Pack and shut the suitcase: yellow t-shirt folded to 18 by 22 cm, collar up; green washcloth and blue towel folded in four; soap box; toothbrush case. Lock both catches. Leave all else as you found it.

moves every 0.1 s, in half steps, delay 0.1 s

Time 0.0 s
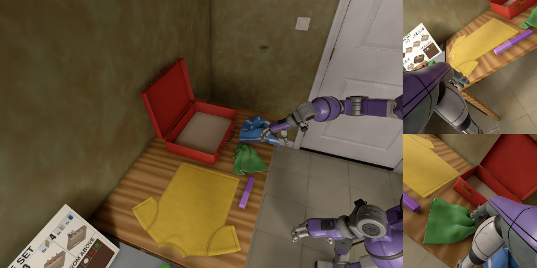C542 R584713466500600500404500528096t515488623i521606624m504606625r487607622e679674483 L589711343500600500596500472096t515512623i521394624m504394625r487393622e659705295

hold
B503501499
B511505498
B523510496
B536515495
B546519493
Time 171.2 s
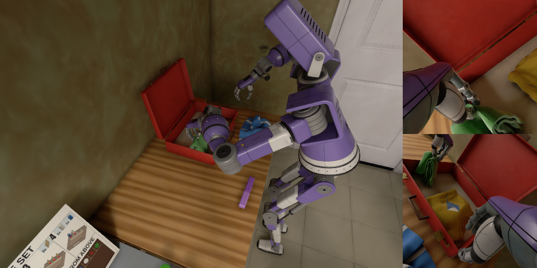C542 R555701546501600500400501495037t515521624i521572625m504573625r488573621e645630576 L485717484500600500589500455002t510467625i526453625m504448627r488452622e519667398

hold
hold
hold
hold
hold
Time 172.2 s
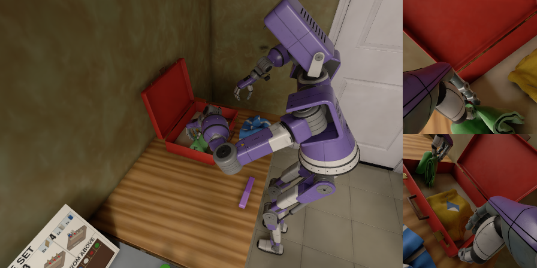C542 R555701546501600500400501495037t515521624i521572625m504573625r488573621e645630576 L485717483500600500589500455002t510467625i526453625m504448627r488452622e519667397

L535502515500494500500
L542504521500494500500
L535506522500494500500
L523508518500494500500
L512514517502492499500
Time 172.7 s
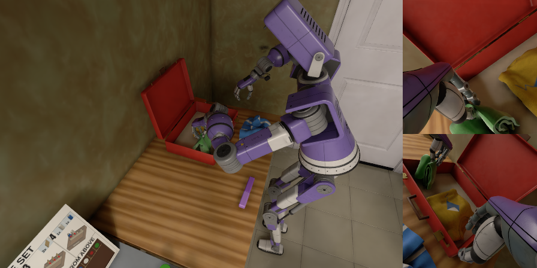C542 R555701546501600500400501495037t515521624i521572625m504573625r488573621e645630577 L493718488500600500591500459002t510467625i526453625m504448627r488452622e520670402

L494524516
L477534517499496498500
L463540520
L457540521499498498500e500502530
L456538519499498498500
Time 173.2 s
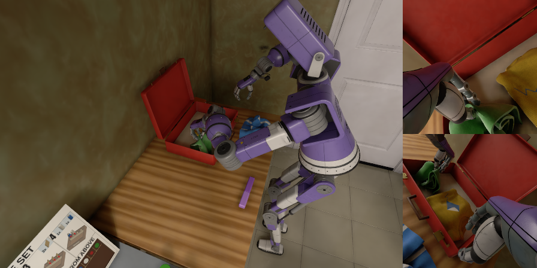C542 R555701546501600500400501495037t515521624i521572625m504573625r488573621e645630576 L486728493501600500593498462002t509467625i526453625m504448627r488452622e521673409

L456534519498500496500
L458534518498500494500
L458530518498500494500
L461528517499500494500
L463524516500500496500
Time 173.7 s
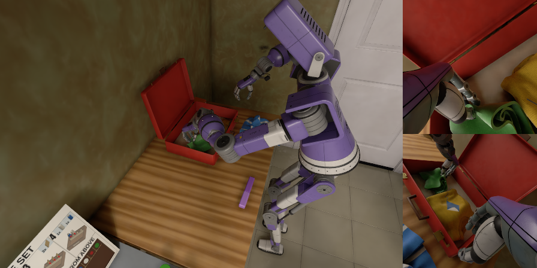C542 R555701546501600500400501495037t515521624i521572625m504573625r488573621e645630576 L476735497506600498592493462002t509468625i526454624m504448627r488452622e521673419

L465520515499500498500
L469518513499500498500
L468516512498500496500
L472514510
L483510505
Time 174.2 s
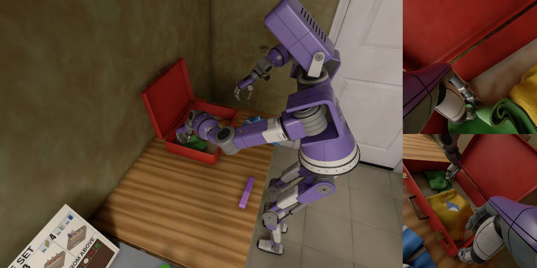C542 R555701546501600500400501495037t515521624i521572625m504573625r488573621e645630576 L468740500510599496592490462002t509468625i526454624m504448627r488452622e522671429

hold
hold
hold
L498502501500498500500
L497504503500496500500
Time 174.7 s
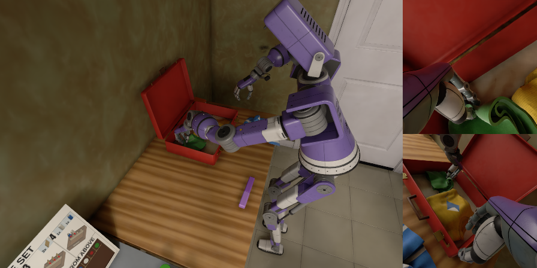C542 R555701546501600500400501495037t515521624i521572625m504573625r488573621e645630576 L467740500509599497592490463002t509468625i526454624m504448627r488452622e523671430

L495506504501494502500
L493508505502494504500
L493510503502494504500
L493510505500494504500
L495512504499494503500
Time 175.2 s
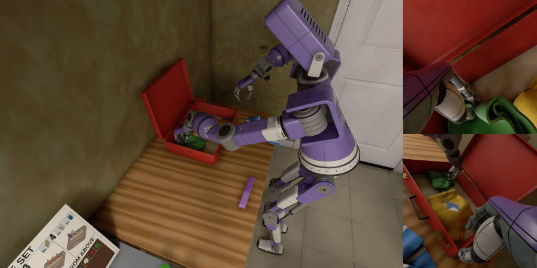C542 R555701546501600500400501495037t515521624i521572625m504573625r488573621e645630576 L465743502507600497594493468002t509468625i526454624m504448627r488452622e524672433

L494510507502494504500
L493510503502494504500
L494510502
hold
hold
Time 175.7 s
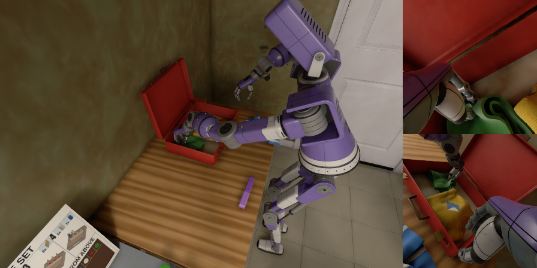C542 R555701546500600500400500495037t515521624i521572625m504573625r488573621e645630576 L464744502505600498595494471002t509468625i526454624m504447628r488452622e525672436

L500502500
hold
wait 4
L501502502
L502502506500498500500
L502500510500496500500
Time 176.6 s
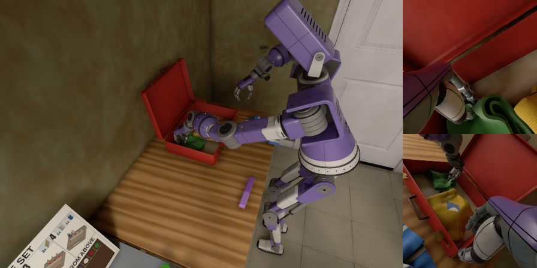C542 R555701546501600500400501495037t515521624i521572625m504573625r488573621e644630576 L465743503506600498596494471002t509467625i526454624m504447628r488452622e525672436

L503500512503494501500
L503500512503494501500
L505500511
L503500507500498500500
hold
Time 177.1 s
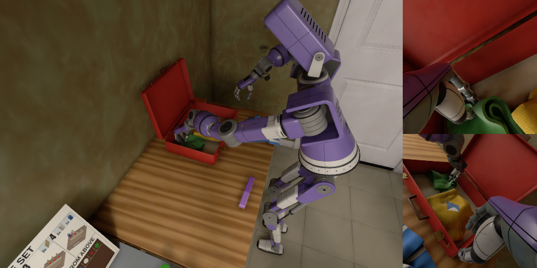C542 R555701546501600500400501495037t515521624i521572625m504573625r488573621e645630576 L465743505505600499597495475002t509467625i526454624m504447628r488451622e526672438

hold
L501498502
L503496501t508481494i495505498m500505496r499496500
L503494501t507496498i496492501m500493498r499487500
L502494499t506507500i497481501m500488499r500483500
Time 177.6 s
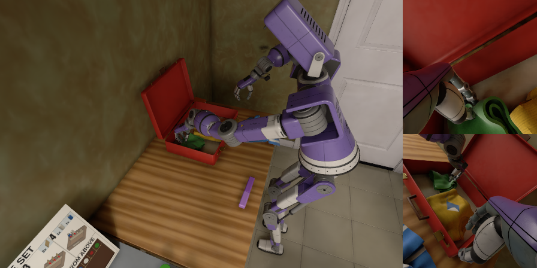C542 R555701546501600500400501495037t515521624i521572625m504573625r488573621e645630577 L466742505505600499597495475004t509467624i523451625m503444627r487447622e526672438

L502492499t507509500i498480501m501485498r501488500
L502492499t506510500i498481498m501488498r501491500
L502492499t502506500i499491498m500494499r500494500
L502492499t500501500i500498499m500499500
hold
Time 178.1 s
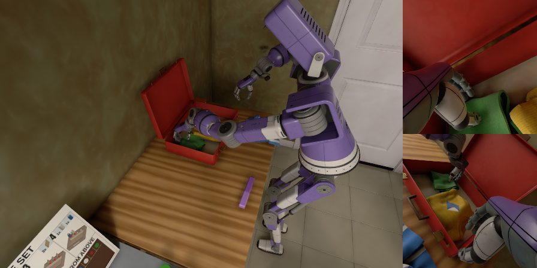C542 R555701546501600500400501495037t515521624i521572625m504573625r488573621e645630577 L466740505505600499597495475033t516477624i521429625m504430625r487430622e525672436

L502494499
L507470495
L512444493i500501500
L517432484502506504500
L521436473502514506500
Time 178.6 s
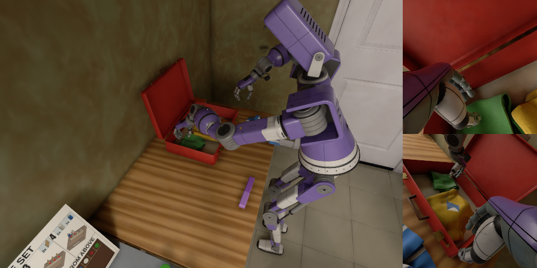C542 R555701546500600500400500495037t515521624i521572625m504573625r488573621e645630576 L469729503503600499596497472030t515476624i521431625m504430625r487430622e522670429

L524446455502518506500e478488414
L525454446502518504500
L518472460501512502500
hold
hold
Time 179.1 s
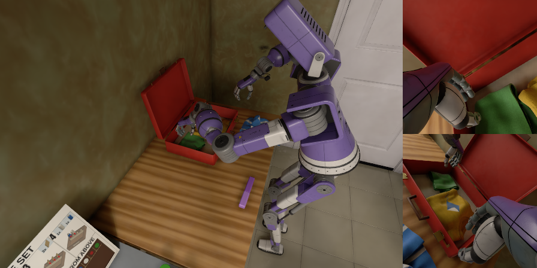C542 R555701546501600500400501495037t515521624i521572625m504573625r488573621e645630576 L473721494500600501593500463030t515476624i521431625m504430625r487430622e519668413

hold
hold
hold
Lt504498501i500495501m500500501
L500500500t528485498i501481501m500487504r500495501
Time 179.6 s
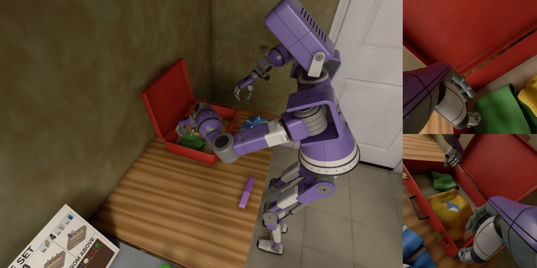C542 R555701546501600500400501495037t515521624i521572625m504573625r488573621e645630576 L473721494500600500593500463031t516476624i521430625m504430625r487430622e519668413

Lt547465485i503455493m499461503r499481503
Lt546448468i505437475m500432487r497452495
Lt520441457i504450474m500436476r496441482
Lt494452463i502476483m501459476r496449474
Lt487472478i501491491
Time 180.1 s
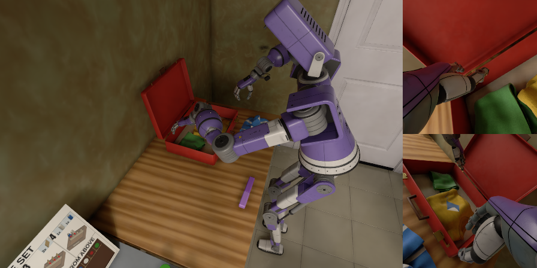C542 R555701546501600500400501495037t515521624i521572625m504573625r488573621e645630577 L473721494500600500593500463036t568408582i526362602m504353609r483367608e519668413

Lt492491493i499500500m500496496r499490491
Lt498506505i493520517m499522515r500506505
Lt494521513i490556529m499569519r503549521
Lt483535512i493581522m501599487r506591501
Lt471544502i498570507m503579457r507589462
